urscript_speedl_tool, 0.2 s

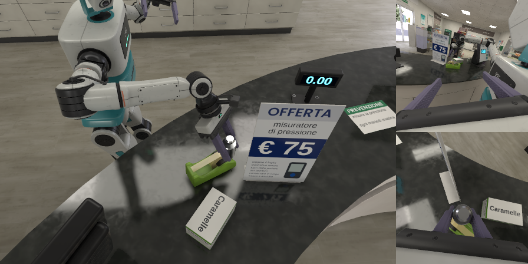R 107 685 453, 41 89 -23, -50 1 -87, 48. L -157 562 1067, 18 21 -96, -89 -38 -25, 128. Camera 836, 0 79 61, 100 0 0

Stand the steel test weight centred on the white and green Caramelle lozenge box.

speedl(in_tool([0.030, 0.231, 0.026, -0.24, 0.01, 0.42]), a=5) # right
rq_move(180) # right
speedl(in_tool([0.000, 0.000, 0.000, 0.00, 0.00, 0.00]), a=5) # left
rq_move(0) # left
